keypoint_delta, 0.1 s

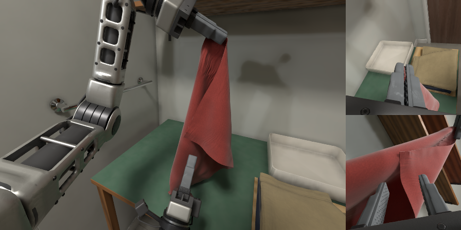R 48 272 313, 31 -67 68, -6 -73 -68, 45. L 97 -20 357, 88 47 -1, -25 45 -86, 2. Base. Head 29 24. Camera 1261, 0 41 91, 100 0 0

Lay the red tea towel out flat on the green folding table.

R503495515508491492508496487 L500500500499501496501497503 B500500500
